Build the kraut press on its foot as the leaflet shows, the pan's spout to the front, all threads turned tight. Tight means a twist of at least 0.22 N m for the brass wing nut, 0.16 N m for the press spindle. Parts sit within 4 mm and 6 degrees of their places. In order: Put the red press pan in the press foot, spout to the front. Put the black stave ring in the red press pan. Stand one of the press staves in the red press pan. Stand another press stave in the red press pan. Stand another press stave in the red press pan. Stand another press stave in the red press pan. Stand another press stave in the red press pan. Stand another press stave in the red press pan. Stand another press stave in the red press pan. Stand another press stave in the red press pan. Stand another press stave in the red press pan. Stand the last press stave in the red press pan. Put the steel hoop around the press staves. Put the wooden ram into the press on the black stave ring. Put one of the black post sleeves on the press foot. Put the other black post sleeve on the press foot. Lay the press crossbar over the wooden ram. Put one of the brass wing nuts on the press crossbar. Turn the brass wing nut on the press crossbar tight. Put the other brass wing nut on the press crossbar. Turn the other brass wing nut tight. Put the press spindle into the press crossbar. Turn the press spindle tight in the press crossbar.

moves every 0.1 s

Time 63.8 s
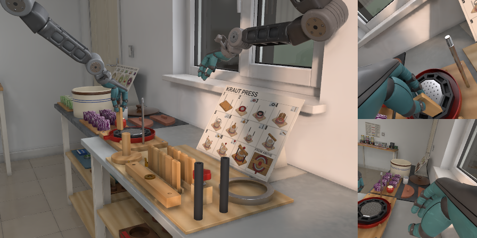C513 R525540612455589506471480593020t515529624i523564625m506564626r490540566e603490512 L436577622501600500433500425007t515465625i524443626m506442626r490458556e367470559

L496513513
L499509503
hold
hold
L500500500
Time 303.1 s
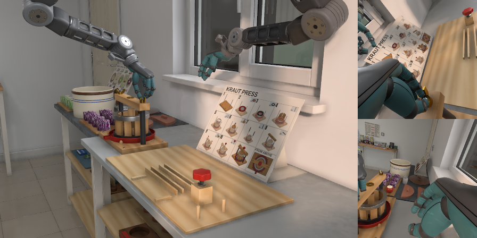C513 R525540612456589506471480594020t515529624i523564625m506564626r490540566e603489512 L463561610500600501407500538007t524465623i523444624m506440625r490459565e379477570

L498503499500520501500
L498503499500519501500
L498503499500520501500i501496501m500498500
L497503499500520501500t490506502i501492501m500495500
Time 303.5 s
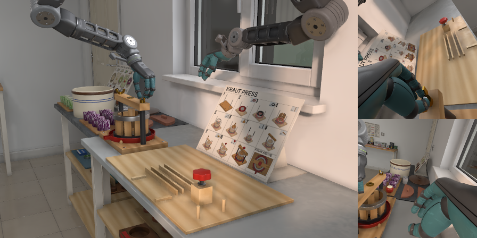C513 R525540612456589506471480594020t515529624i523564625m506564626r490540566e603489512 L464561610501600501421500561008t525465623i522443624m506440625r490459565e383479575

L497503499500520501500
L497503498500520501500
L498502498500520501500
L498502498499516501500
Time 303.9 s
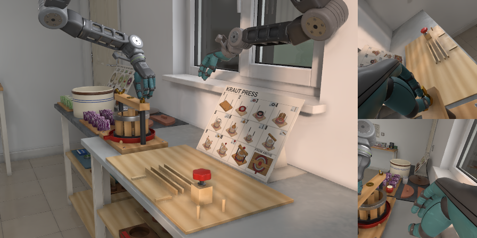C513 R525540612456589506471480594020t515529624i523564625m506564626r490540566e603489512 L464561610501600501439499580010t528463622i521441624m506435625r490459565e388480579

L497503498499509501500
hold
hold
L497503498500499501500
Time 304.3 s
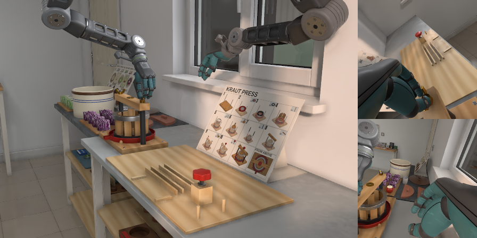C513 R525540612455589506471479594020t515529624i523564625m506564626r490540566e603489512 L464561610500600501444500583010t528463622i521441624m506435625r490459565e389480580

L496504499500495501500
L496505499500490500500
L497506500500487500500
L497503500500489500500
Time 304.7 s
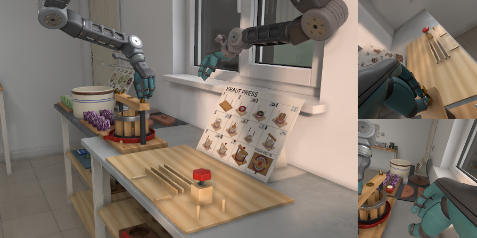C513 R525540612455589506471479594020t515529624i523564625m506564626r490540566e603489512 L463561610500600500433500574009t525463622i522441624m506435625r490459565e387480578

L498498500500493500500e493496498
L499488500500496500500
L499478500501496500500
L500481501501492500500t494506501i501496501m500499500
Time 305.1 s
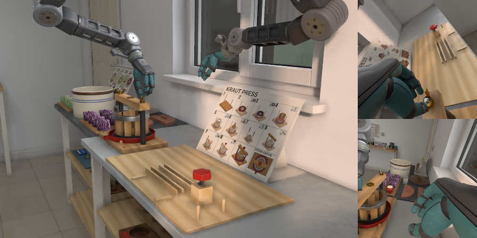C513 R525540612455589506471479594020t515529624i523564625m506564626r490540566e603489512 L463556610500600501427499568018t516469624i523436625m506435625r490459565e383477577

L499491500500487500500t499504500i500497500m500498500r500500501
L499498500499483499500t500504500i500496500m500497500
L499500500500482499500t500503500
L500501500500481500500
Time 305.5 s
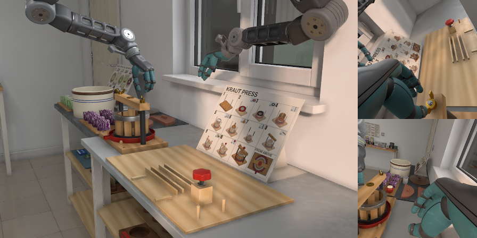C513 R525540612455589506471480594020t515529624i523564625m506564626r490540566e603489512 L462554610500600501413500550026t515474624i523432625m506433625r490459566e378475573

L500501500500481500500
L499501500500481499500
L499501500501481499500
L499501500500481500500
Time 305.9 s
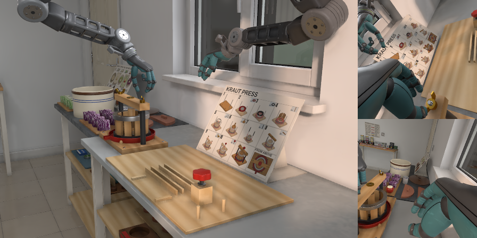C513 R525540612455589506471480594020t515529624i523564625m506564626r490540566e603489512 L462554610500600501403500524027t515474624i523432625m506432625r490459566e374474568

L499501500500481500500
L499500500500481499500
L499501500501482499500
L500501501501486500500
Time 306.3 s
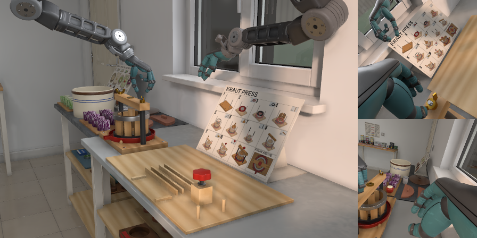C513 R525540612455589506471480594020t515529624i523564625m506564626r490540566e603489512 L462555610500600501400500496027t515474624i523432625m506432625r490459566e371472564

L500500500500491500500
L500500500500495500500
hold
hold
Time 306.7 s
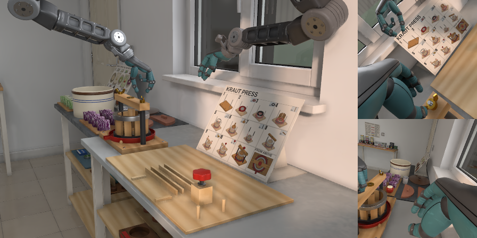C513 R525540612455589506471480594020t515529624i523564625m506564626r490540566e603489512 L462555610500600501401500487027t515474624i523432625m506432625r490459566e370472562

hold
L499504500t500497500i500504500m500503500
L499509499t500492498i500503499m500503499r500500499
L500514499t500497500i500503500m500502500r500501500
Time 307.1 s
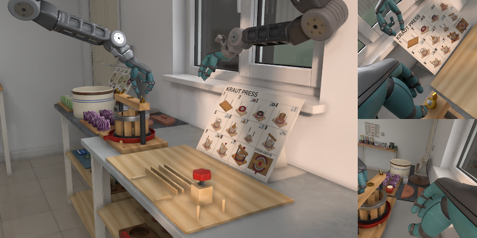C513 R525540612455589506471480594020t515529624i523564625m506564626r490540566e603489512 L462556610500600501401500487022t515471624i523434625m506434625r490459566e370473562

L500516499499500500500t501492498i500503499m500503499r500500499
L500514499t500503501i500498501m500499501r500500501
L500511499500502500500t500495499i500502500m500503500r500500499
L500507499500508500500t499504501i500499501m500499501r500500501
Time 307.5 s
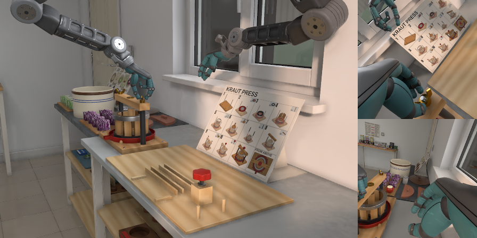C513 R525540612455589506471480594020t515529624i523564625m506564626r490540566e603489512 L462562609500600500401500488018t515468624i524435625m506436625r490460566e372475562

L501502500500515500500
L501500501500519500500t500505501
L501500500500520500500t500502501
L501500499500520501500t500501500
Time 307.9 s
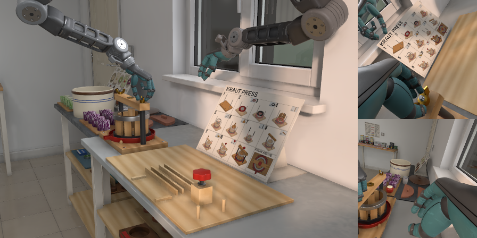C513 R525540612455589506471480594020t515529624i523564625m506564626r490540566e603489512 L462563609500600500401500513021t515471624i523435626m506435625r490460566e375476566

L501499500500520501500
L501500500499520500500
L500500500499520500500
L500500500500519500500
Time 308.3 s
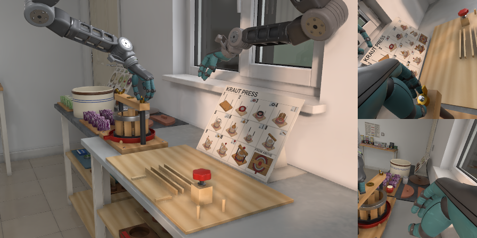C513 R525540612455589506471480594020t515529624i523564625m506564626r490540566e603489512 L462563609500600500409500541022t515472624i524435626m506435626r490460566e380478571

L501500500500519500500
L501500499500520501500
L501500500500520501500
L500500499500519501500t499499500
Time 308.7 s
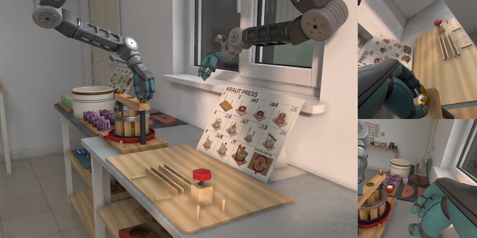C513 R525540612455589506471480594020t515529624i523564625m506564626r490540566e603489512 L463563609500600500424500566023t517473625i523434626m506435626r490460566e385479576

L500500499499518500500t497498500i501502499e511499513
L500500499499512500500
L499500499t493496499
Lt491496499i502504499
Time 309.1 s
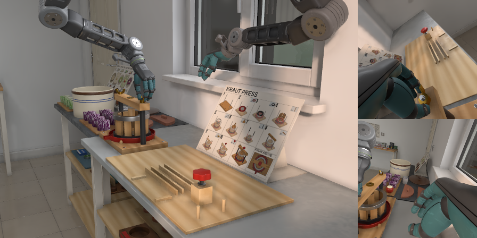C513 R525540612455589506471480594020t515529624i523564625m506564626r490540566e603489512 L463563609500600500436500577024t521474625i523433626m506435626r490460566e388479580

L498500499500501501500t490495499i502504499
Lt489495499i502505499
Lt488495498
Lt487494498i502506499
L498500498500498500500t486494498
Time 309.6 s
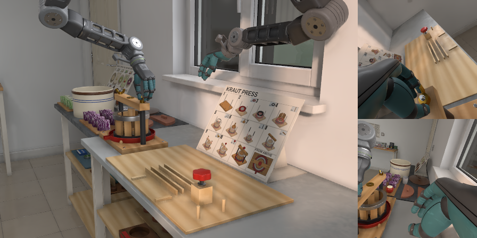C513 R525540612455589506471480594020t515529624i523564625m506564626r490540566e603489512 L463563609500600500436500577024t521473625i523433626m506435626r490460566e388479580

L498500498500494500500t485493497i502507498
L498500499499489500500t484493497i502507498
L498500499499487500500i502507498
L498496500500489500500t485492497i501507498
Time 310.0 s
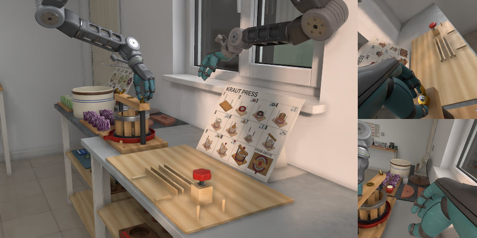C513 R525540612455589506471480594020t515529624i523564625m506564626r490540566e603489512 L463563609500600500425500566023t516473625i524434626m506435626r490460566e385479577

L499490499500493500500
L501477499500497500500t488492497
L503467497500498500500t489497497i501501499m500494500
L510475490500496500500t491511497i503488499m500482499
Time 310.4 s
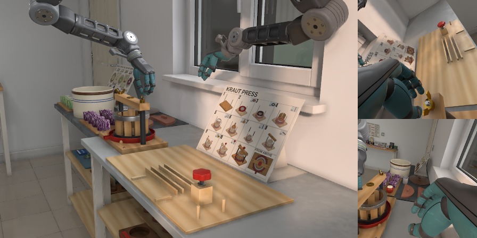C513 R525540612455589506471479594020t515529624i523564625m506564626r490540566e603489512 L463555609500600501420500560017t504468623i525438624m506434626r490460566e380476576

L517492480500492500500t507524502i501476501m500479500
L527504470500487499500t511521502i499480501
L532509464500484499500t510512501i497489500
L535512459500482500500
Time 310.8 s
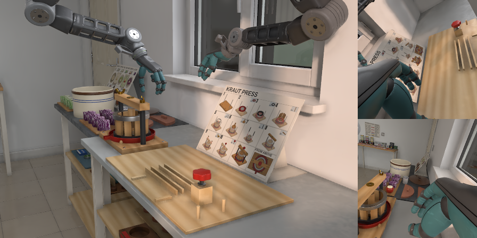C513 R525540612455589506471480594020t515529624i523564625m506564626r490540566e603489512 L473554597500600500411500546064t513492624i525414625m506413626r490460566e379478571

L535512458500482500500
L534513457500481499500t501501500
L533512456500481499500
L532512454500481499500
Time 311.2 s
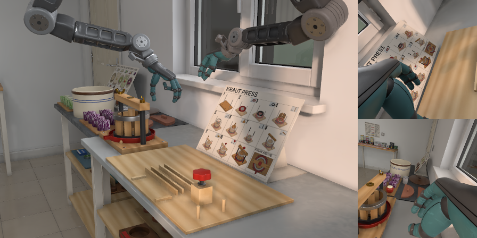C513 R525540612455589506471480594020t515529624i523564625m506564626r490540566e603489512 L488560579500600500402500520066t515494624i524413625m506413626r490460566e383486561

L531513454500481500500
L528513453501481500500
L526513452501481500500
L523513451501481500500
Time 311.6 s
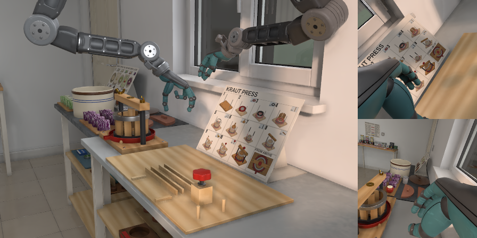C513 R525540612455589506471480594020t515529624i523564625m506564626r490540566e603489512 L500565560500600499400500492066t515494624i524413625m506413626r490460566e391496541

L521513450501481500500
L518513449501480500500
L516513448501481500500
L514513447501481500500
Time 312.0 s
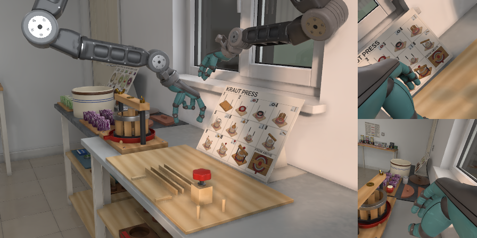C513 R525540612455589506471480594020t515529624i523564625m506564626r490540566e603489512 L509570539500600500407500465066t515494624i524413625m506413626r490460566e402497511

L512513446501481500500
L509514445500481500500e530473440
L507514445500482501500e524479461
L506513446501482501500e518489479
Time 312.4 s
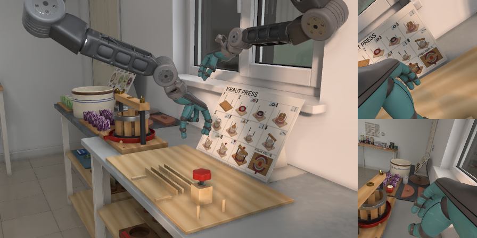C513 R525540612455589506471480594020t515529624i523564625m506564626r490540566e603489512 L513575516500600499420499440066t515494624i524413625m506413626r490460566e414487486

L506511445501481500500e515498492
L505511446501481499500e518500495
L504511448501482499500
L503510454501484499500
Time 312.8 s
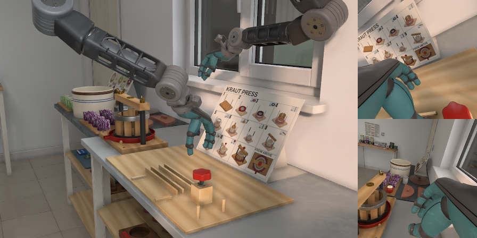C513 R525540612455589506471480594020t515529624i523564625m506564626r490540566e603490512 L516580493500600500439500421066t515494624i524413625m506413626r490460566e422486483

L502509463500487500500
L501511477500492500500
L501512489500496500500e513506506
L499509498e506506507
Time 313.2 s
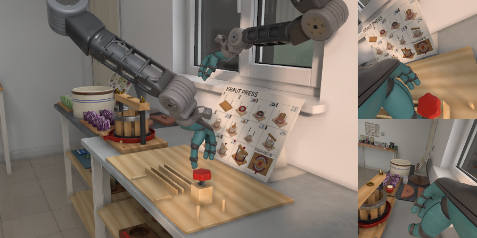C513 R525540612455589506471480594020t515529624i523564625m506564626r490540566e603490512 L516585482500600501450501414066t515494624i524413625m506413626r490460566e431486483

hold
L500500499499500500500
hold
L501501500
